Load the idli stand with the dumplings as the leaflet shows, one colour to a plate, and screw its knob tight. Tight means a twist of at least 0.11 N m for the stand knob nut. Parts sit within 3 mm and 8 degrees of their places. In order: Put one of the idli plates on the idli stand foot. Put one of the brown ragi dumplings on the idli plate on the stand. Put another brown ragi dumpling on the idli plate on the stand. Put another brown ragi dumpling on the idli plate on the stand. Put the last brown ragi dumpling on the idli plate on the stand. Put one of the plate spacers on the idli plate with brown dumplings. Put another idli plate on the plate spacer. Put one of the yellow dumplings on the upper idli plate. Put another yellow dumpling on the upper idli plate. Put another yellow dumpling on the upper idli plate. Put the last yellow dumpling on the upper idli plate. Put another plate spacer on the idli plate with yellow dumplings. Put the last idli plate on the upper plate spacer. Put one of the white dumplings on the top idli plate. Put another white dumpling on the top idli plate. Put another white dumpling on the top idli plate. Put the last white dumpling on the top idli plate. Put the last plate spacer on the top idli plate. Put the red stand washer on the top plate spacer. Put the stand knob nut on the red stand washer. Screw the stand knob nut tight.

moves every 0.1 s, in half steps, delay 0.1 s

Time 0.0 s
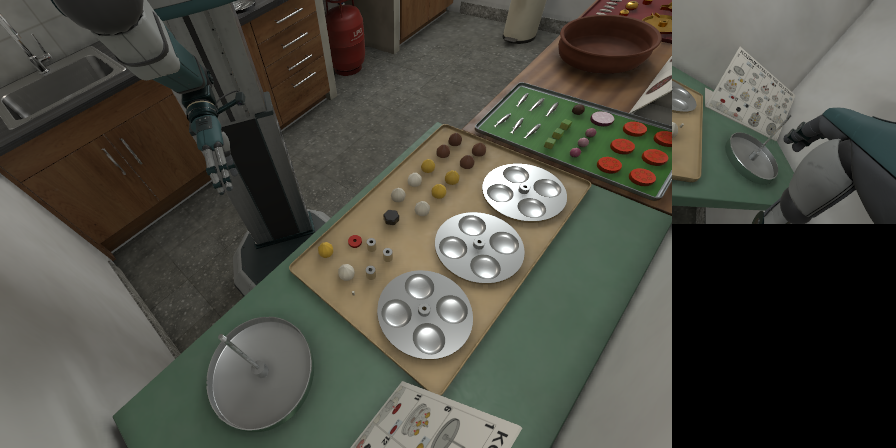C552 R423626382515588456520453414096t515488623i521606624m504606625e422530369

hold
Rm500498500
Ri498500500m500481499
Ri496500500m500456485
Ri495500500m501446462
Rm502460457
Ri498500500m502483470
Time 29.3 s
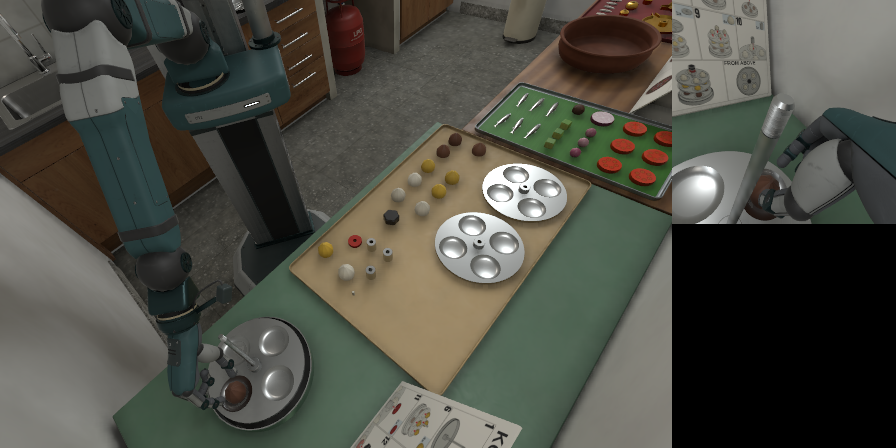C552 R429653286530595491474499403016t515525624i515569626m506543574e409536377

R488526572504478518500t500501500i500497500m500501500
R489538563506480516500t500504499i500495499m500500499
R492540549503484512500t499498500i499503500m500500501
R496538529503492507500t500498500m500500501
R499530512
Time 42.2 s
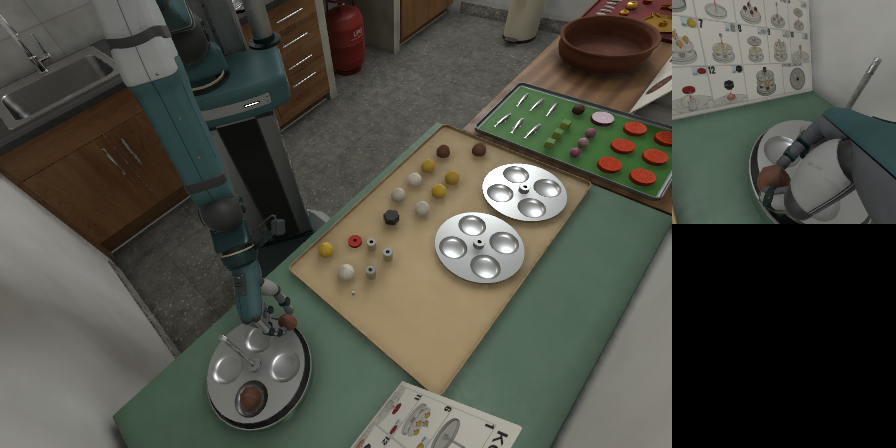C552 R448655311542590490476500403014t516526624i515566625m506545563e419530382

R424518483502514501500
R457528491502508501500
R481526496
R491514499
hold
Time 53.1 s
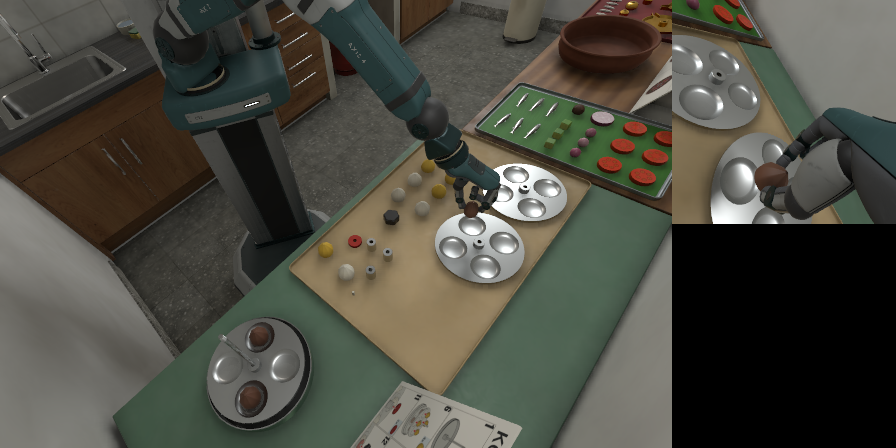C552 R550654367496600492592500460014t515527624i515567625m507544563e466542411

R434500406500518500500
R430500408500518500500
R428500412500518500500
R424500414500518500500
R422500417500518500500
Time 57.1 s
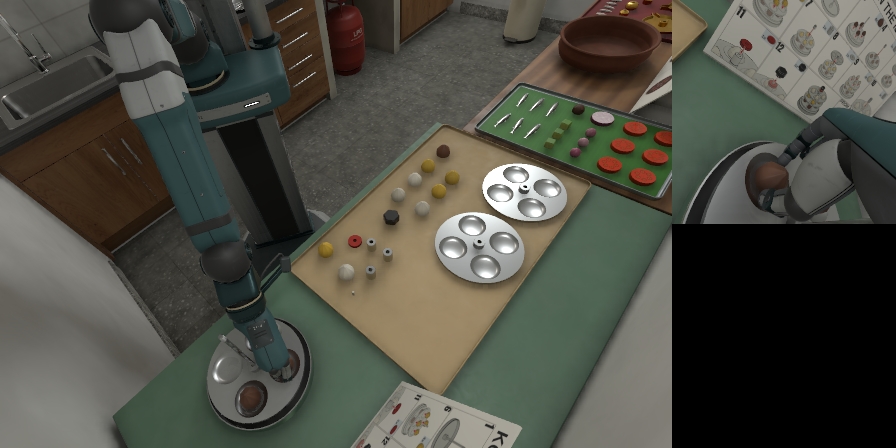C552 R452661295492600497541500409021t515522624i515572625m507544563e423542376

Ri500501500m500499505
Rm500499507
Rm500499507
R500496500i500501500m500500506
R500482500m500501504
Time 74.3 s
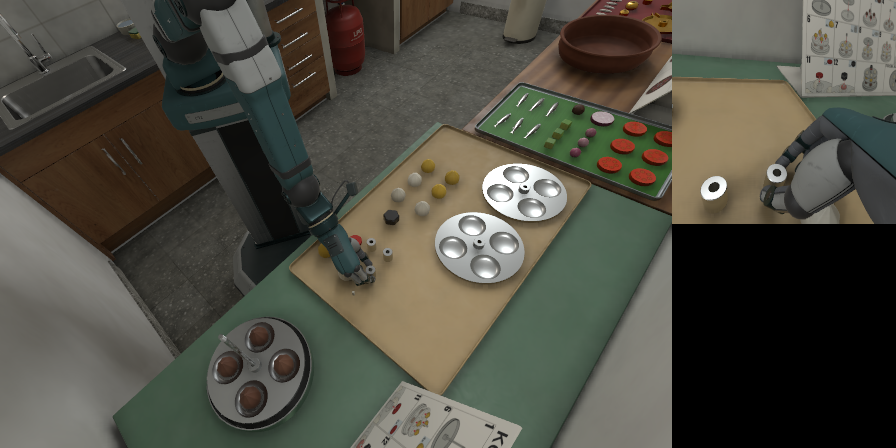C552 R494670345547588505511500401011t515528624i516564625m506544574e447541390

Rt500503500i500496500
Rt500501500i500498500
Rt500504499i500495498m500500498
Rt500509498i501491497m500500497
Rt500510497m500500497
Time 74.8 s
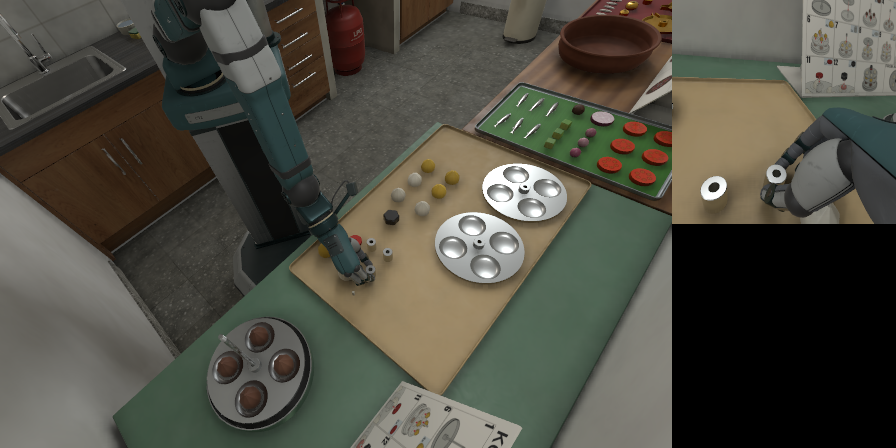C552 R494670345547588505511500401008t515529624i515562625m507544573e447541390

Rt500511497i501491497m500500497
R500498500m500500497
R500482500m500500497
R500462500m500500497
R499436502
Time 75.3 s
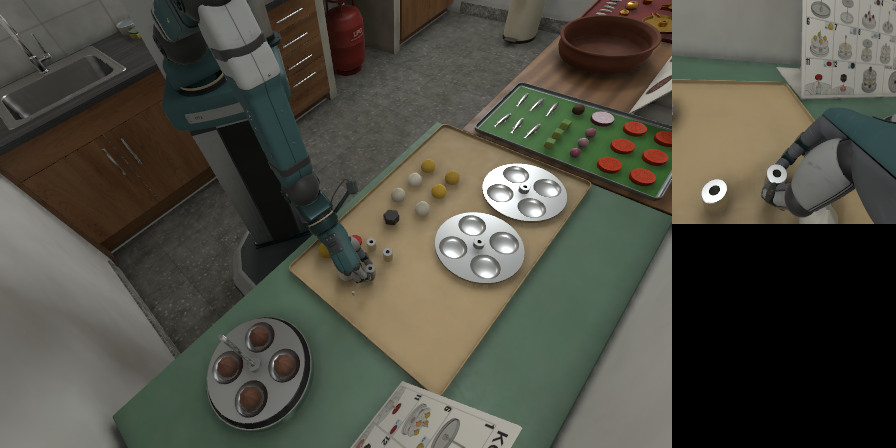C552 R494666345547588505511500401008t515530624i515561625m507544568e446537391

R498418499m500500497
R493408493500502500500
R486410482500504500500m500500497
R471418462500510500500
R455430443502514501500
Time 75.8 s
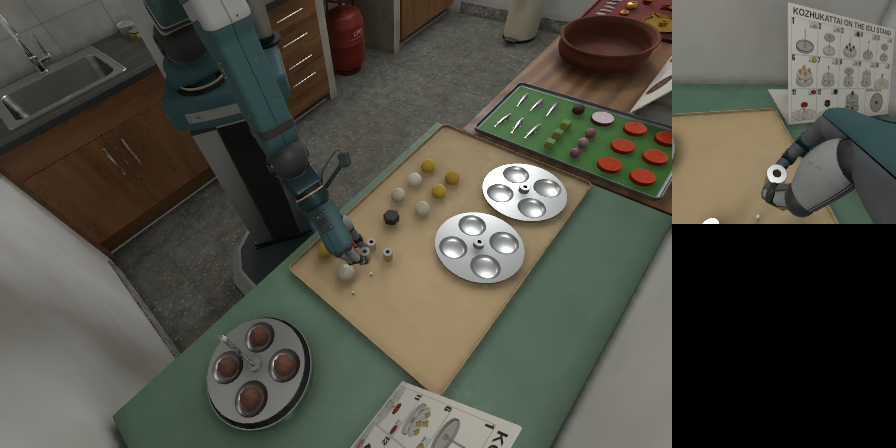C552 R491644341547588503508500400008t515530624i515561625m507544564e437521399

R441440431502516501500m500501498
R435448426500518500500
R429450427500520500500
R425450429500520500500
R420450433499518502500
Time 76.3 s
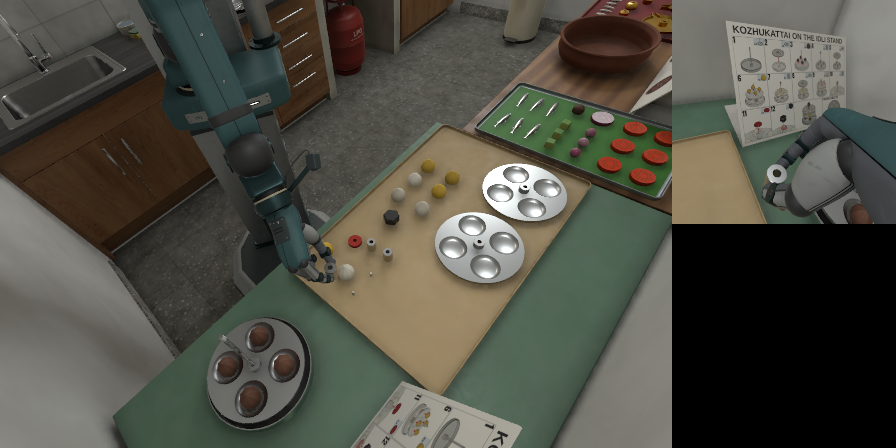C552 R474629322547588496491500400008t515530624i515562625m507545562e425514400

R416450435499518502500
R415450437500520500500
R414452441500520500500
R415456444500518500500
R418466446499516502500
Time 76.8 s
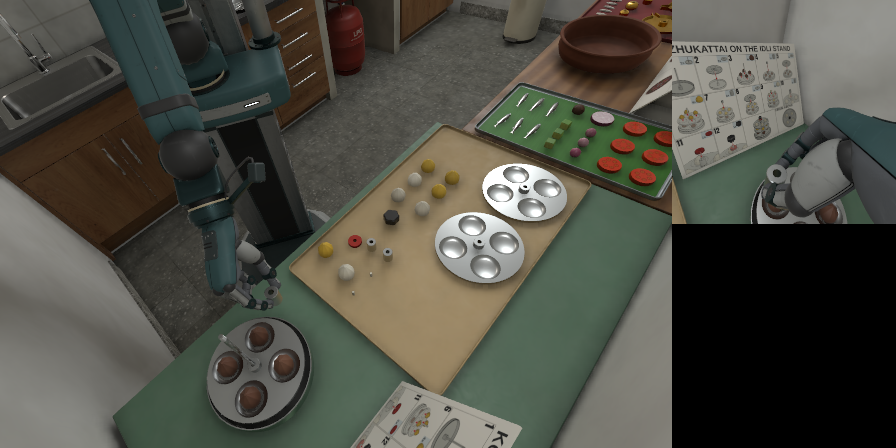C552 R453617306546588488474500403008t515530624i515562625m507545562e415510401

R426480449499514502500
R435494454500512500500
R448504463500510500500
R461508472500508500500
R479506485
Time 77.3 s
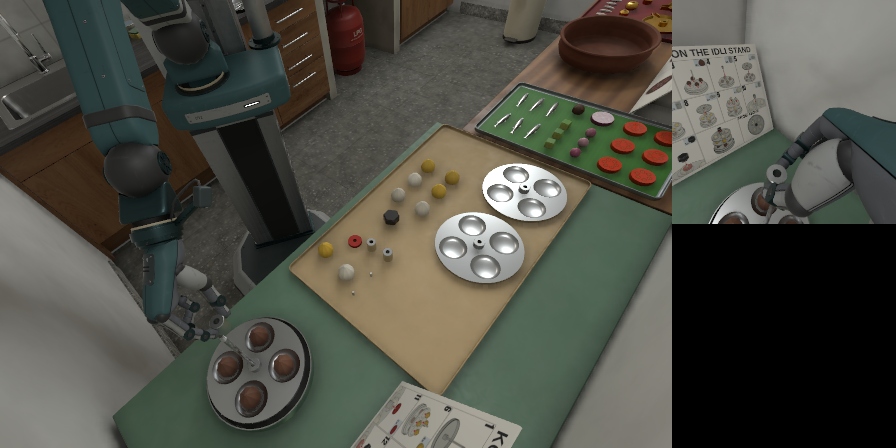C552 R438615295544588484464500407008t515530624i515562625m507545562e410512397

hold
hold
hold
hold
R498508499
R498518499
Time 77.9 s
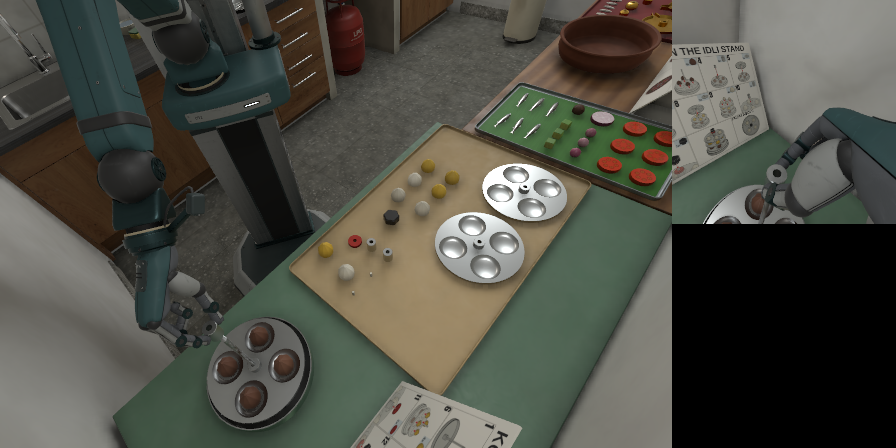C552 R437616295544588483464500407008t515530624i515562625m507545562e410513396

R500526500
R500530500
R500544500
R500562500
R500574500
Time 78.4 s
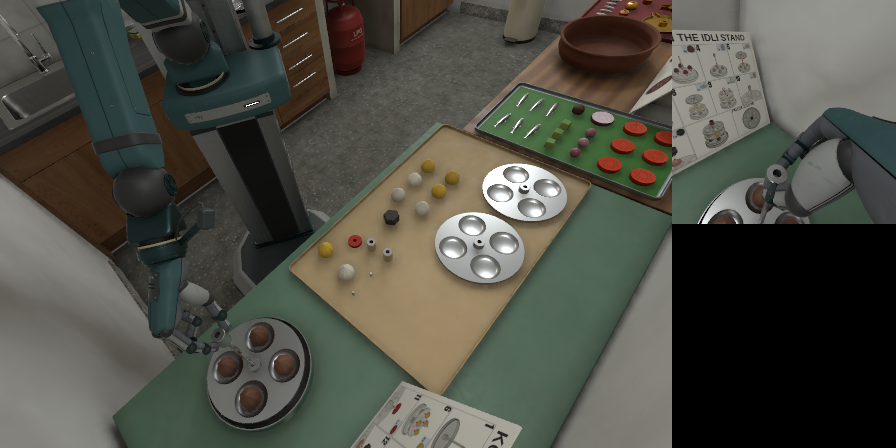C552 R437626295544588483464500407008t515530624i515561625m507545562e411518391

R498578499
R498580499
R500580500
R500578500
R497574500
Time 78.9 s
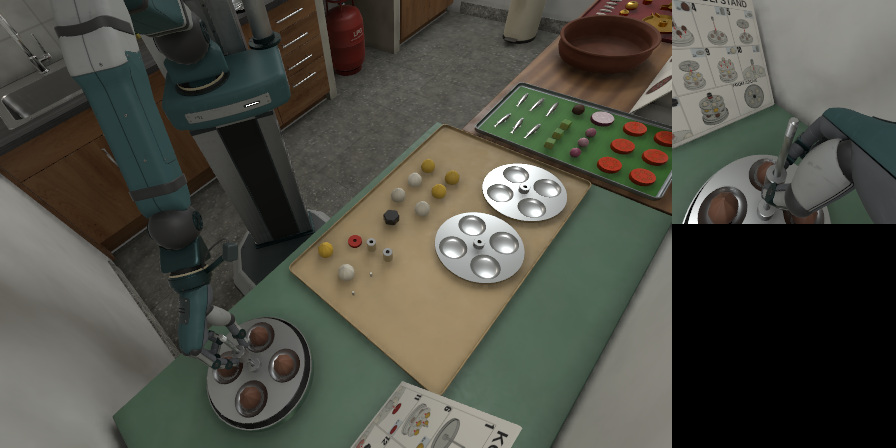C552 R437647294544588483464500407008t515530624i515561625m507545562e413530381

R497556500
R497536500
R500516500
hold
R500500500
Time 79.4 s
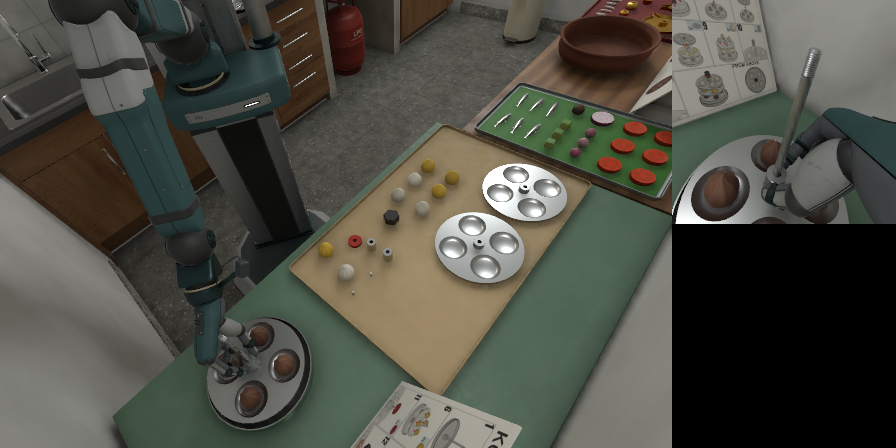C552 R437656295544588483464500407008t515530624i515561625m507545562e413536377

hold
Rt501508498i501494499
Rt500503500i500498500
Rt500499500i500501500
Rt500497500i500503500
Rt500495500i500505500
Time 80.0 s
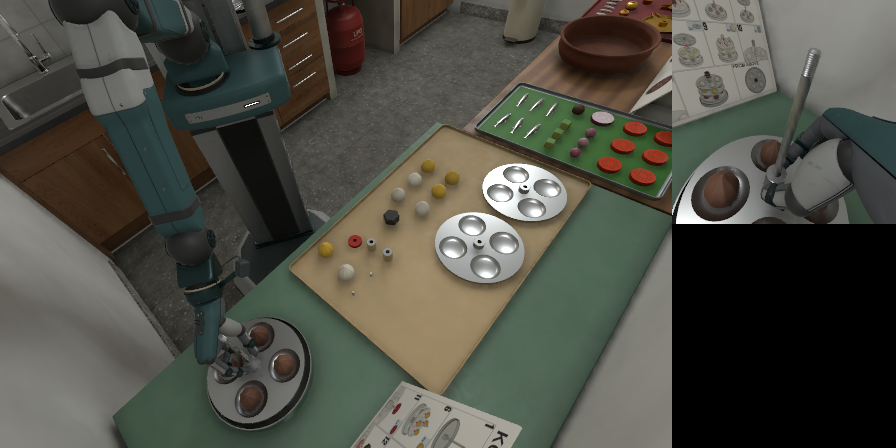C552 R437656295544588483464500407011t515529624i515564625m507545562e413536377

Rt500490500i500510500m500499505
Rt500492500m500499506
Rt500495500m499500507
Rm499500506
Rm500500505
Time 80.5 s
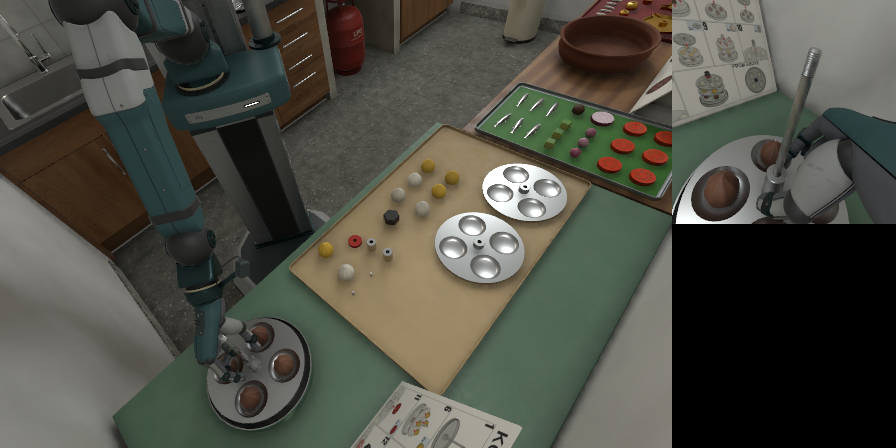C552 R437656295544588483464500407024t515520624i515574625m506544570e413536377

R497498500m500499504
R488486503500502500500m500500502
R477472511500504500500m500500501
R469460530500504500500
R468460551500504500500
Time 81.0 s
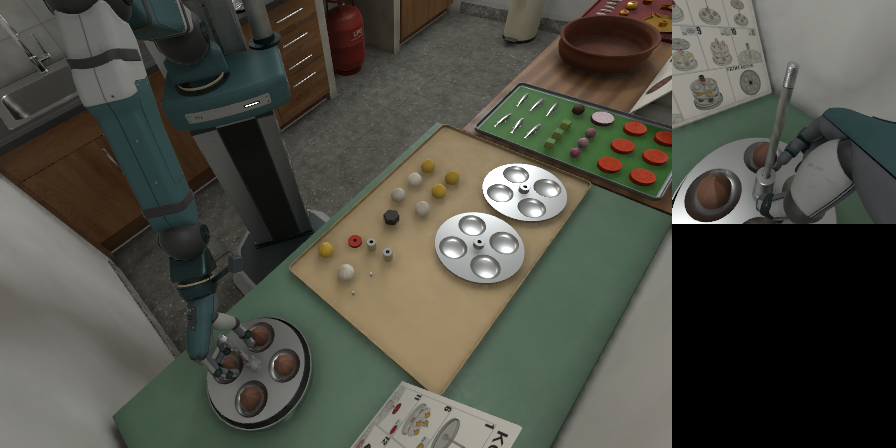C552 R433651297543588482462500408025t515519624i515574625m506544574e411531380

R494474574500500500500
R527492583500492500500
R566504562500484500500
R594510533500480500500
R608512513503478500500
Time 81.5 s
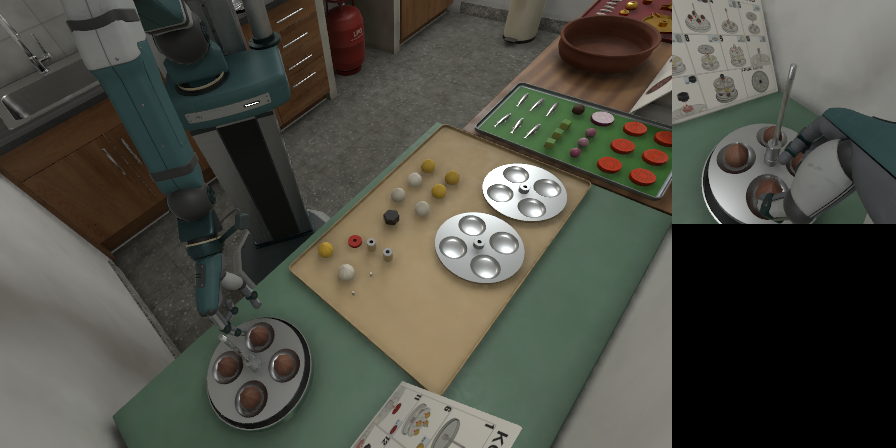C552 R443649313545588485470499405025t515519624i515574625m506544574e416524386

R611512506503480500500
R613510507500480500500
R612512511500480500500
R610510517500480500500
R610510522498480499500
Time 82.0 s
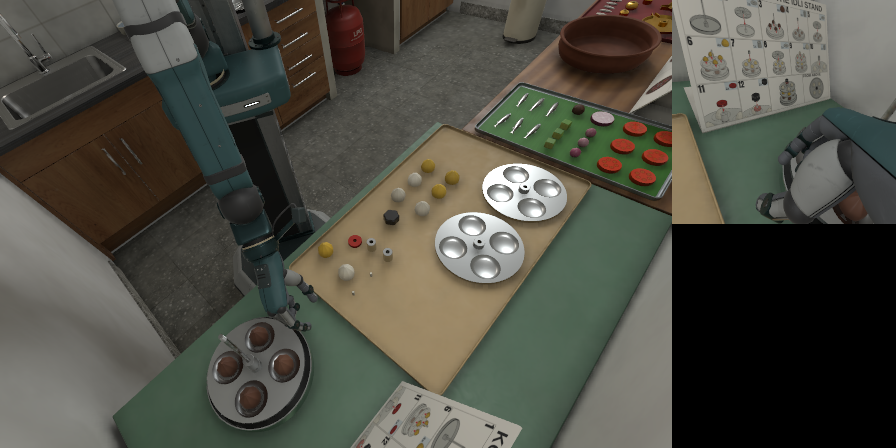C552 R471652316546589495488500401025t515519624i515574625m506544574e429530386

R610510525498480499500
R610510529500480500500
R607510532500482500500
R604510537501482498500
R603508542498482499500
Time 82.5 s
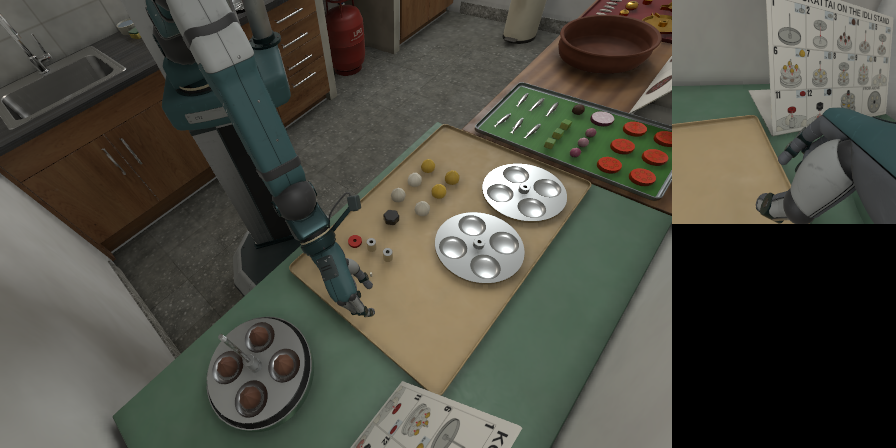C552 R499655324547588503506500400025t515519624i515574625m506544574e442536390

R602510546498482499500
R601510548500482500500
R599510551500482500500
R597508554500482500500
R595508560500482500500
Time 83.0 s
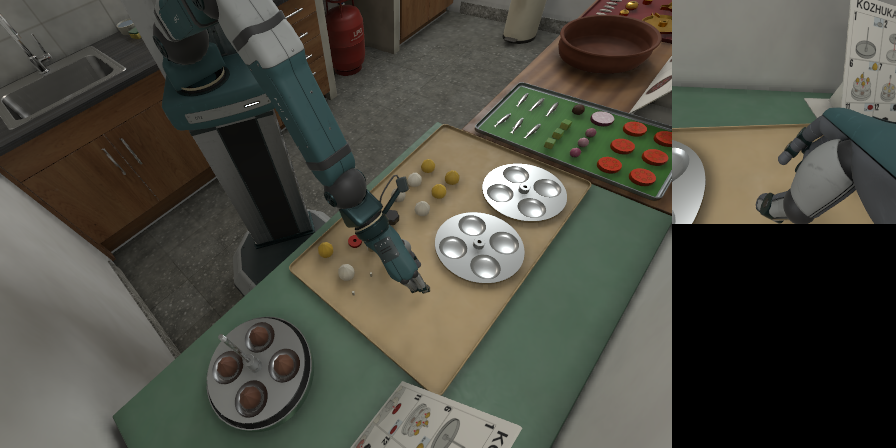C552 R525657336545588511523500403025t515519624i515574625m506544574e454542395

R592510563500482500500
R590510564500482497500
R582508564500484497500
R573506559500486500500
R555506547500488500500
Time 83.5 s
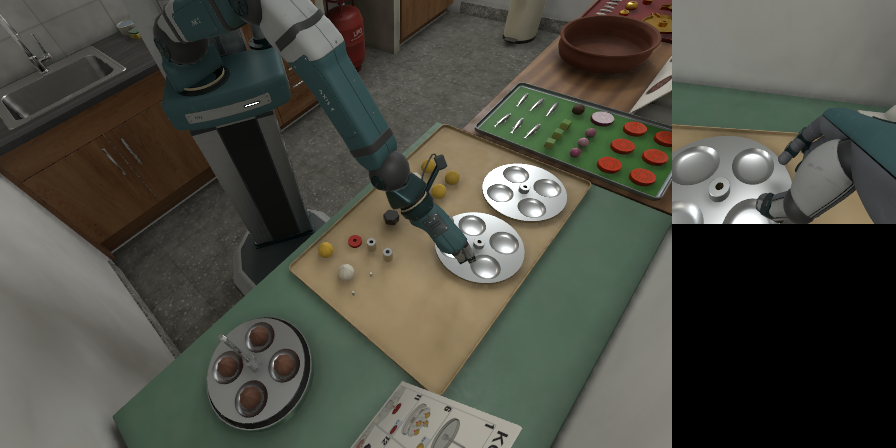C552 R547660352543588518537500407025t515519624i515574625m506544574e464548403

R537502534
R519502518501496498500
R507500507
hold
R500498500500500500500
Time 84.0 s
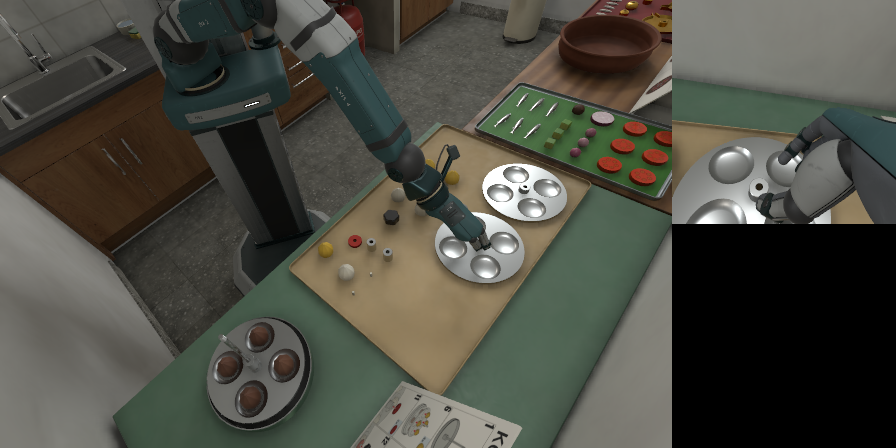C552 R552660357543588519541500409025t515519624i515574625m506544574e466550405

R500500500
R502510501
R505520503
R511530505500498500500
R515534506
R514532505500498500500
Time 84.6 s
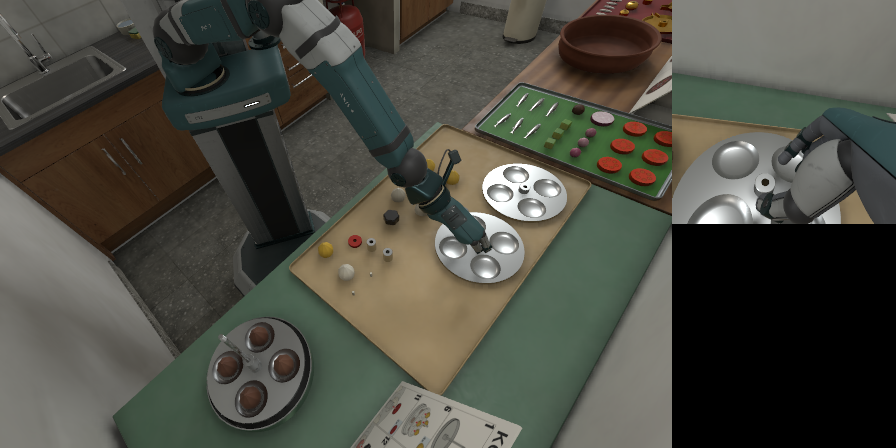C552 R555666358542588520542500409025t515519624i515574625m506544574e468555405

R509524504
R503512502
hold
hold
Rt500505500i500496500
hold
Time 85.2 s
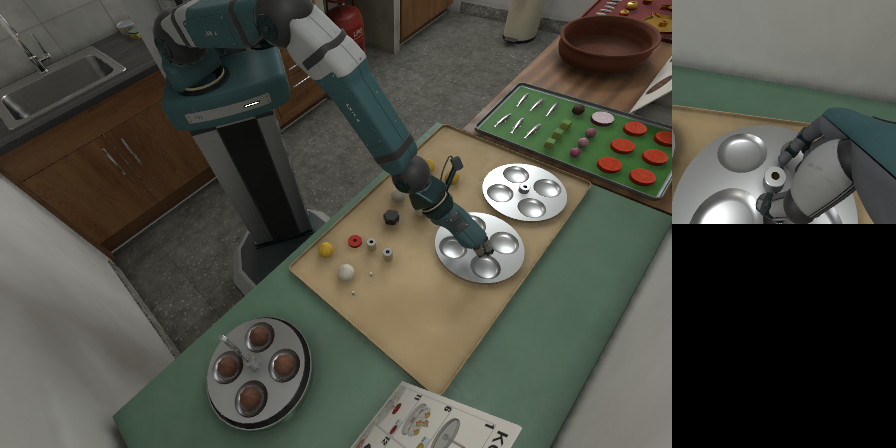C552 R556669359542588520542500409023t515520624i515573625m506544574e469558405

Rt500505500i500496500
Rt500504500i500496500
Rt500504500i500496500
Rt500504500i500496500
Rt500504500i500495500
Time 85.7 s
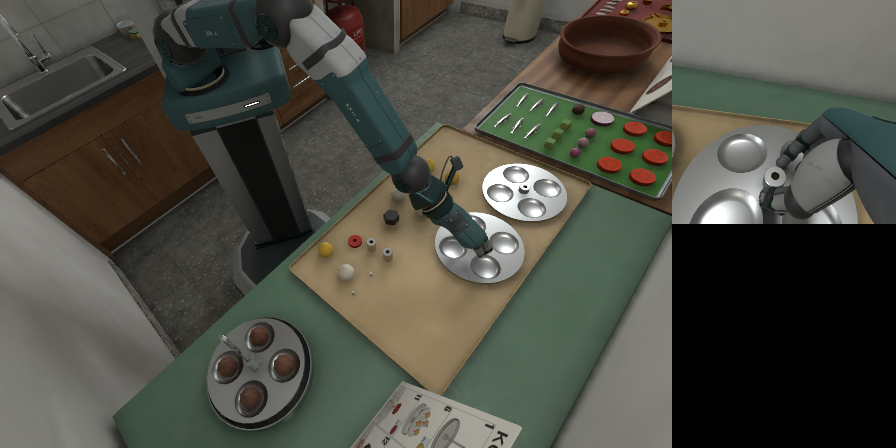C552 R556669359542588520542500409013t515527624i516567625m506544574e469558405

Rt500504500i500495500
Rt500499500i500495500
Rt500501499i500499499
Rt500506498i500495498m500500499
Rt501511497i501492497m500500497
Rt500511498i501491498
Rt501510498m500500497
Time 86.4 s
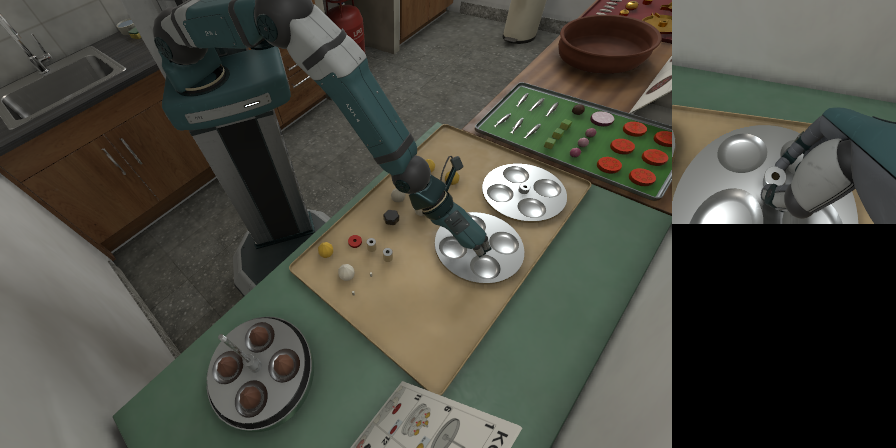C552 R556669359542588520542500409009t515530624i515563625m506544572e469559405

R500496500m500500497
R500482500m500500497
R500460500m500500497
R500434500
R498416499m500500497
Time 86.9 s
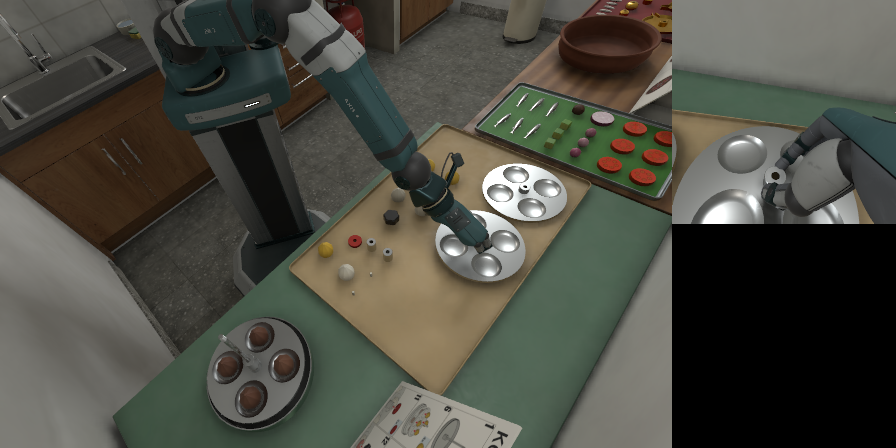C552 R556664358542588520542500409008t515530624i515563625m507544568e468552406

R491410491500502500500
R481412482500504500500i502490497m500500497
R461426462500508500500
R441442445500512500500
R426456435500516500500i501491497m500501498
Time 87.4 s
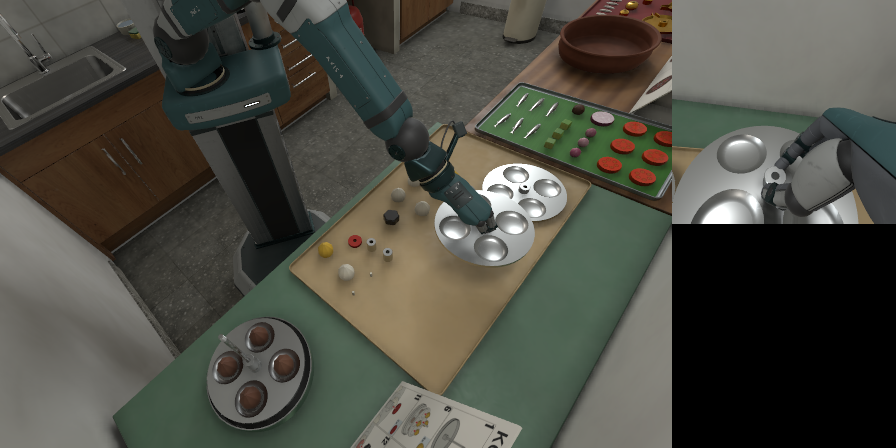C552 R550643353544588518538500407008t515530624i516563625m507544564e459537406

R418464432500516500500
R414468434500516500500
R413466436500518500500
R409466438502518501500
R407466441500518503500
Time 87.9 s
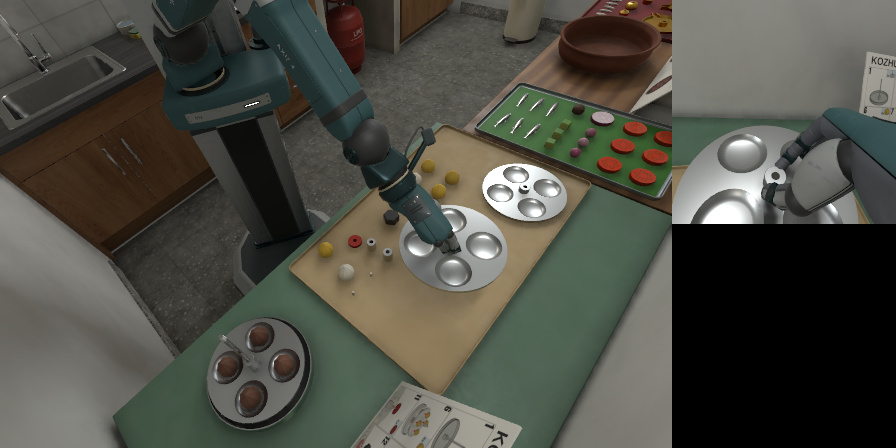C552 R529633335546588511523500403009t515530624i515563625m507545562e447527401

R405466444499518502500
R402466448500518500500
R402466452500518500500
R402466455500518500500
R400466458499518502500
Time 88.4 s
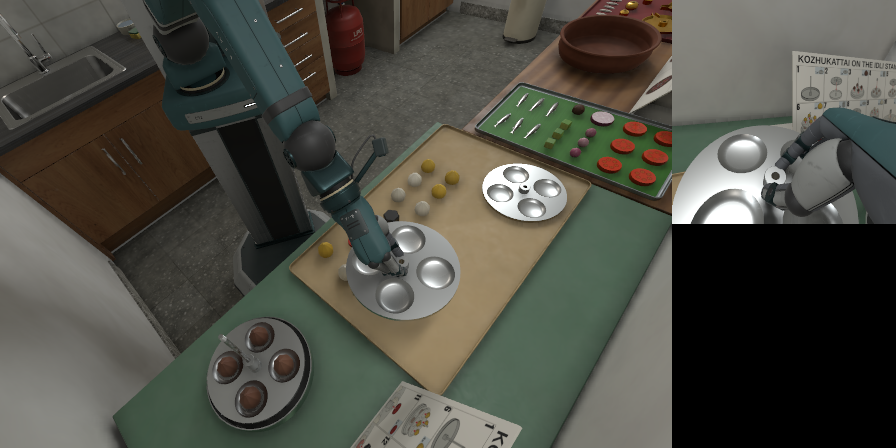C552 R504624322547588503507500400009t515530624i515563625m507545562e435518400

R397464461500518503500
R395464465502518501500
R394466469500518500500
R396468470500518500500
R399472470500518500500
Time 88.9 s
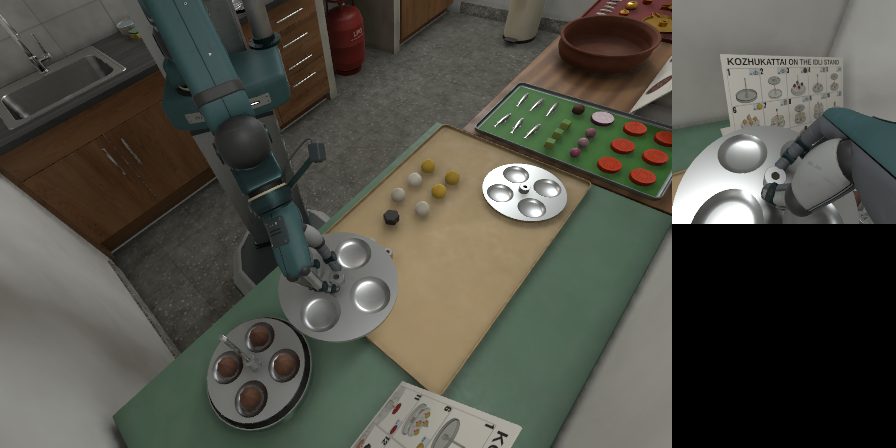C552 R477616313547588495490500400009t515530624i515563625m507545562e422511403

R402482465500518500500
R407492461500518500500
R413502457502518501500
R416506455502516501500
R417506458499516502500
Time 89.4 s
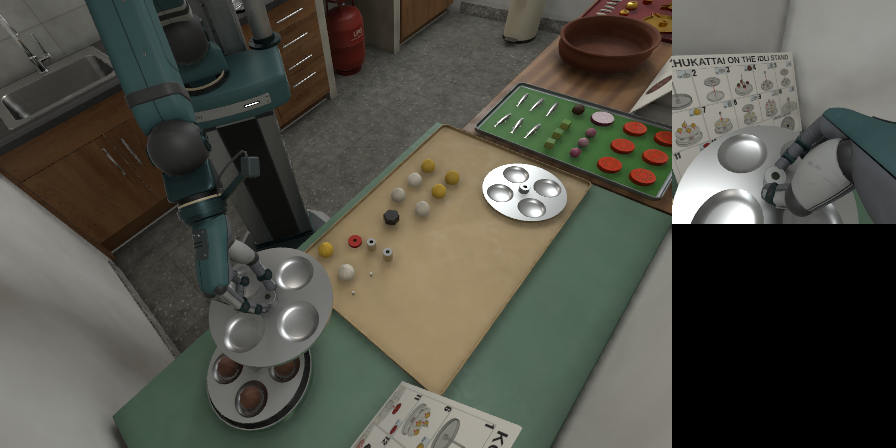C552 R454613303546588488474501404009t515530624i515563625m507545562e414510400

R419506462499516502500
R432506471500512500500
R452504481500508500500
R474502491
hold
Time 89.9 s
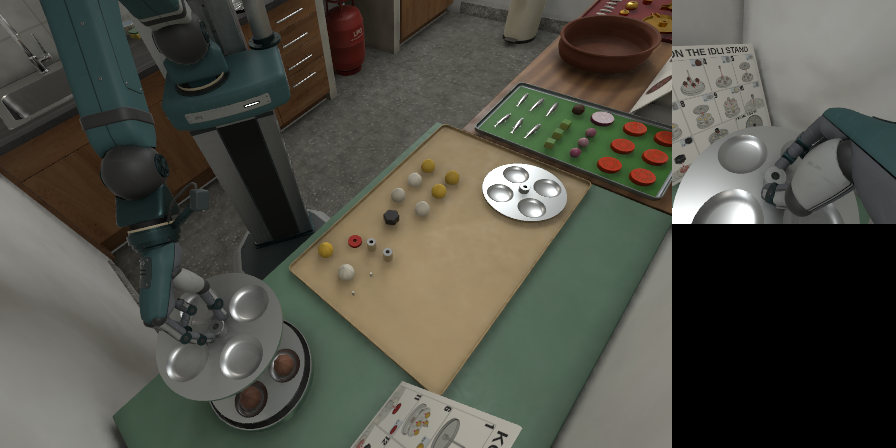C552 R438615295544588483464500407009t515530624i515563625m507545562e409512397

R496498499500500500500
hold
R500500500
R500508500
R502518501
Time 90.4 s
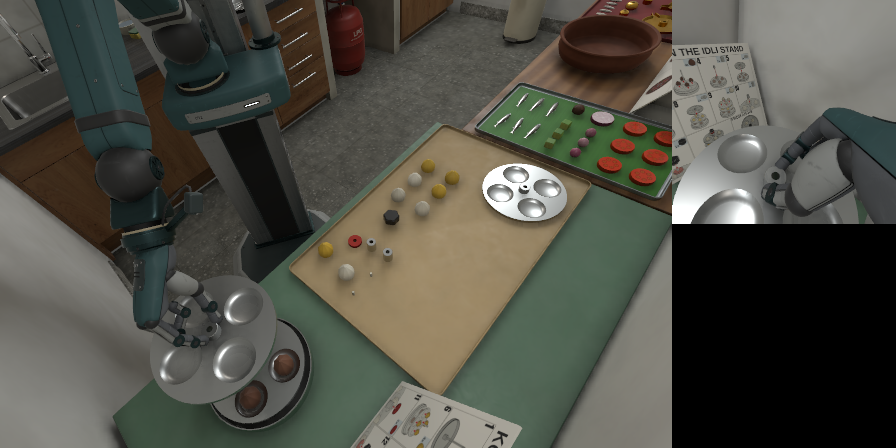C552 R437615295544588483463500407009t515530624i515563625m507545562e409512397

R500526500
R500532500
R500548500
R500566500
R500576500
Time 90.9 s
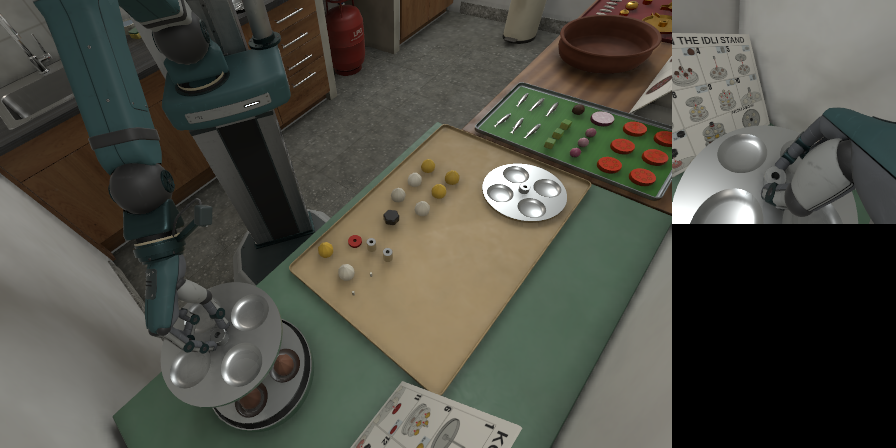C552 R437625295544588483464500407009t515530624i515563625m507545562e411518391

R500580500
R500578500
R498574499
R497556500
R497538500
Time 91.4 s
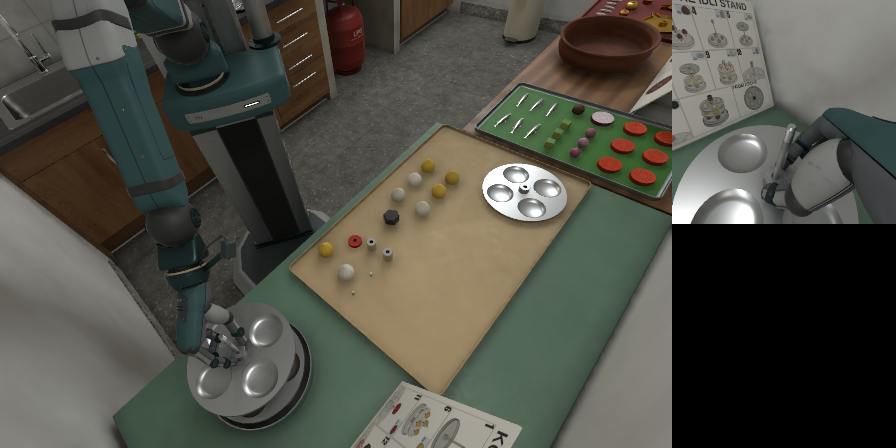C552 R437645295544588483464501407009t515530624i515562625m507545562e412529381

R499518502
hold
hold
R500500500t501507498i501493498
Rt500502499i500498499
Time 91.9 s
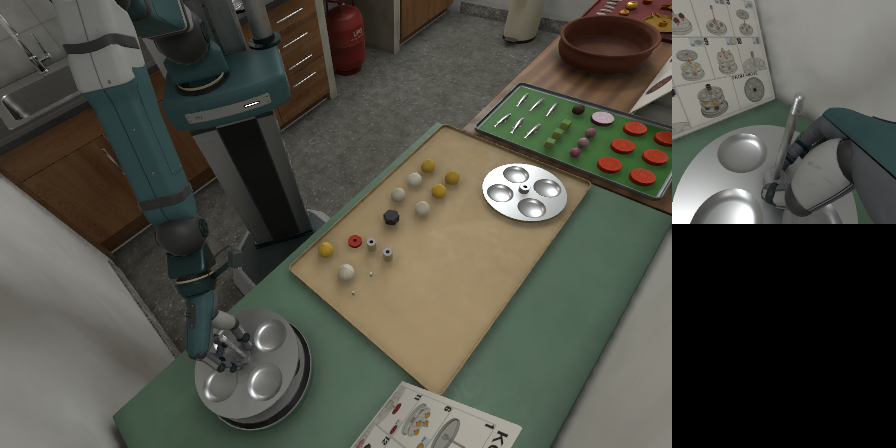C552 R437649295544588483464500407009t515530624i515563625m507545562e413531380

Rt500499500i500501500
Rt500497500i500503500
Rt500495500i500505500
Rt500485500i500515500m500499505
Rt500487500m500498507
Rm500499508
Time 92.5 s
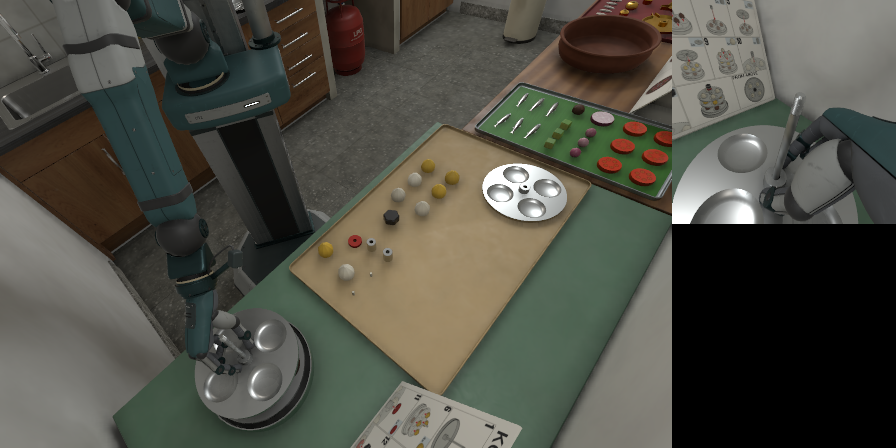C552 R437649295544588483464500407025t515520624i515574625m507544565e413531380

Rt500497500m500500506
Rm500500505
R497496500
R488486503500502500500
R477472511500504500500
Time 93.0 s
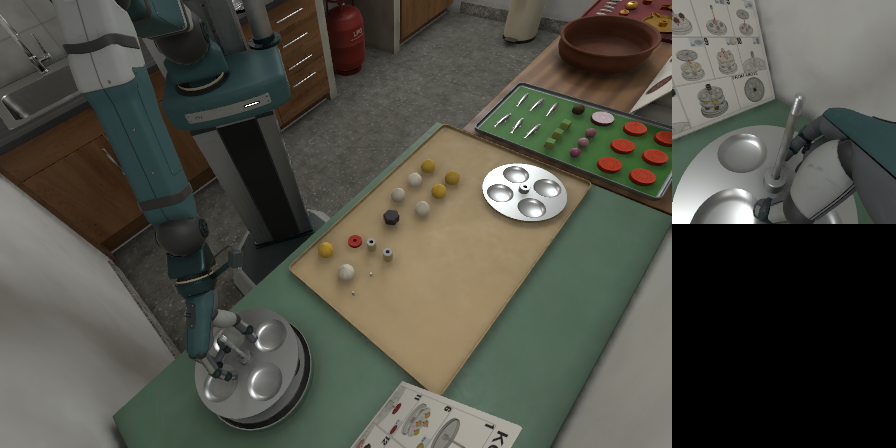C552 R437648295544588483463500407032t515514624i515579625m507543574e412530381

R470462532500504500500
R469458554500504500500
R494474577500498500500
R529492587500490503500
R567506572502480504500
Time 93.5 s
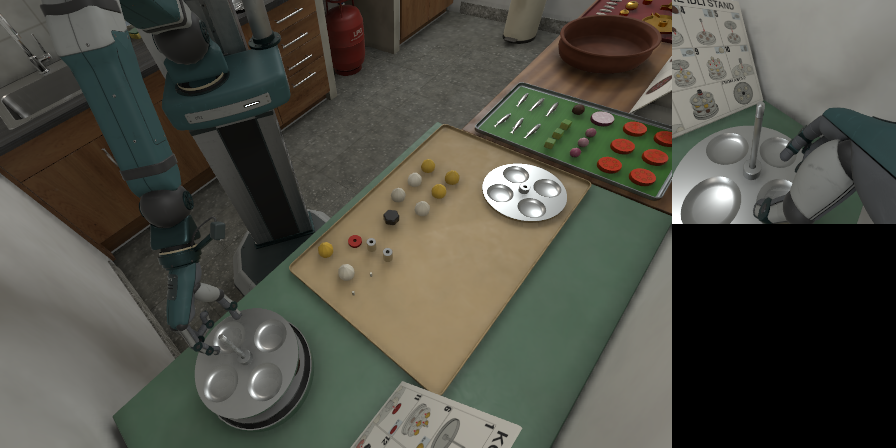C552 R432640308543588482462500407032t515514624i515579625m507543574e411519390

R593512552501474506500
R605516538501470506500
R609516536503470507500
R611514537503470507500
R610514539500470507500
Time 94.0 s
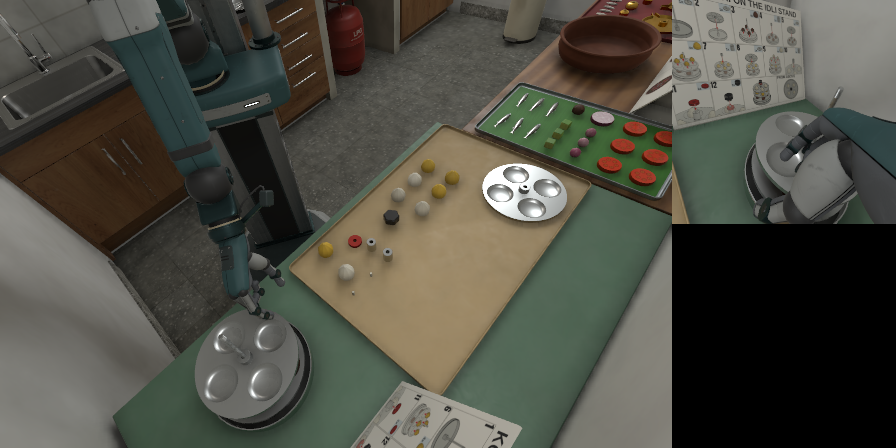C552 R456644321541591493486499401032t515514624i515579625m507543574e422520392

R608516545498470506500
R604516550498470506500
R602514553500470507500
R600514559500470507500
R598514562498470506500
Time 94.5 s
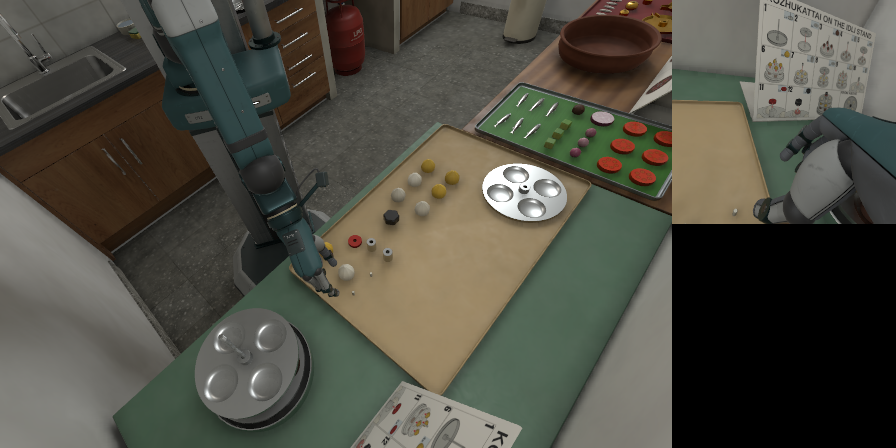C552 R483648333535594504513499401032t515514624i515579625m507543574e436523396

R596514566498470506500
R592514571498472506500
R590514574498472506500
R585514578498472506500
R584514579498470506500
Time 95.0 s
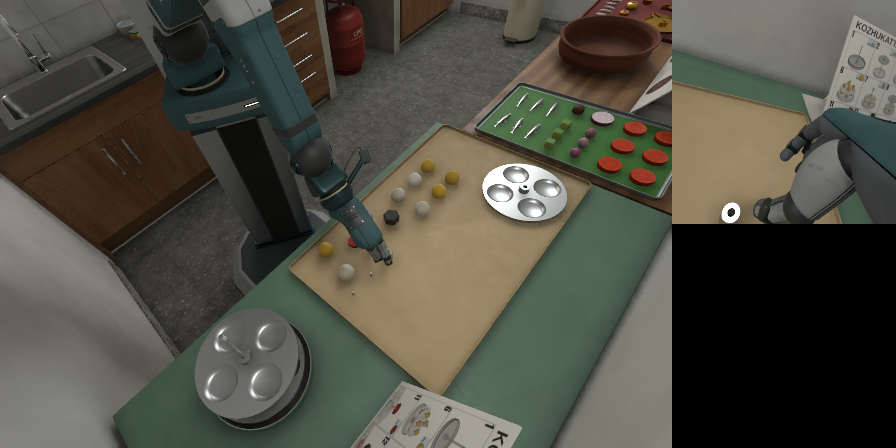C552 R506652351527596510540499408032t515514624i515579625m507543574e448526402

R580514584497470505500
R576514586497472505500
R571514590497472505500
R569516593497472505500
R566514596497470505500
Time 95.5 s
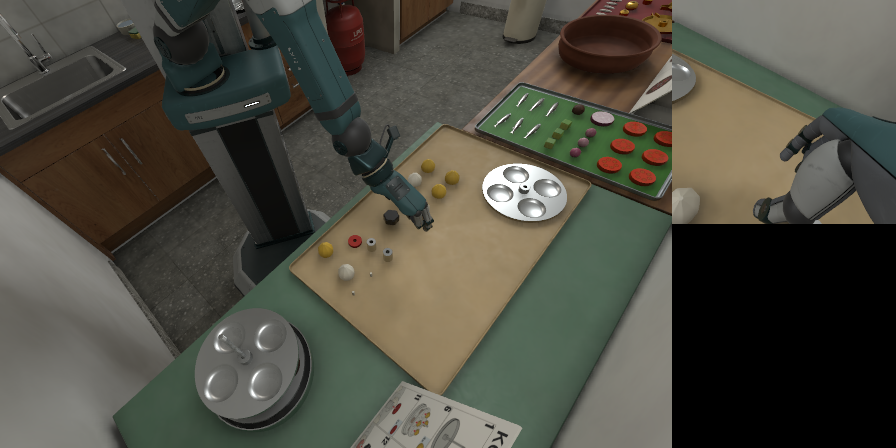C552 R525656373519597514563499422032t515514624i515579625m507543574e459530412

R561514597497472505500
R553512594497474505500
R546512587498476503500
R536510570498480503500
R523506551499486502500
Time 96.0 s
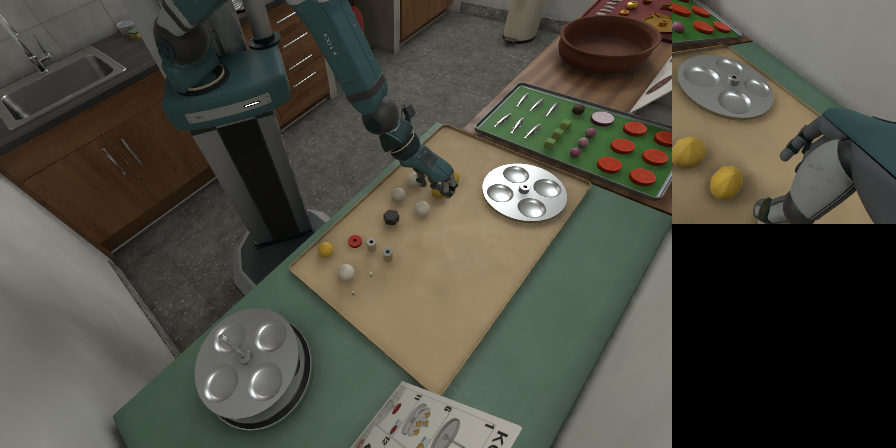C552 R539659396511598514580500440032t515514624i515579625m507543574e466533422

R510502527
hold
hold
hold
R502510501
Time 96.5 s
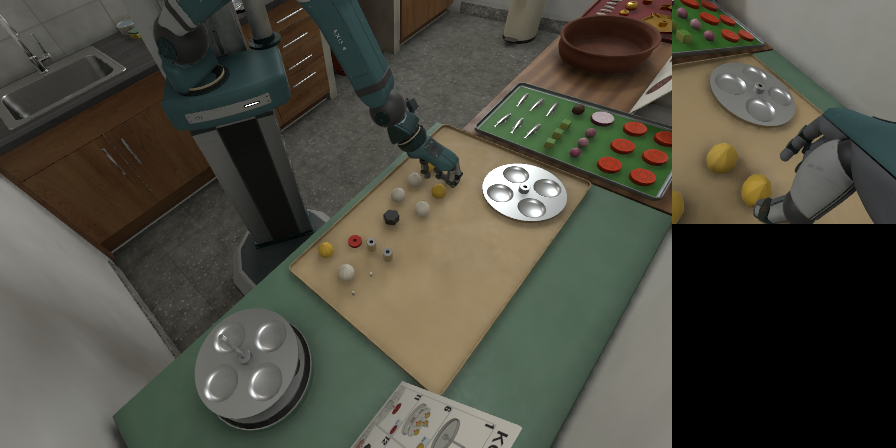C552 R541660401510598514582500443032t515514624i515579625m507543574e467534423

R502522501
R503532502
R503538502
R502534501
R500524503500498500500
